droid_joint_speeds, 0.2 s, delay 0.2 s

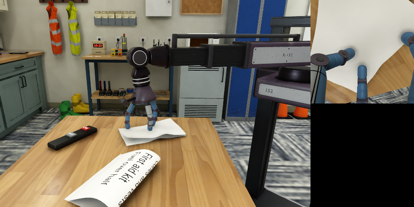R joints 28 124 124 4 -97 87, 638 -292 924, -8 11 -99, -42 -91 -7, 66, tips 0 -23 147, 67 38 146, -20 11 147. Torso joints 687. Camera 1149 289 1260, -65 -69 -31, -73 68 1

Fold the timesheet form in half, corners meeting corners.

[0.00, 0.000, 0.000, 0.00, 0.00, 0.00, 0.54, 0.000, 0.000, 0.000, 0.000, 0.000, 0.000, 0.000, 0.000, 0.000, 0.000]
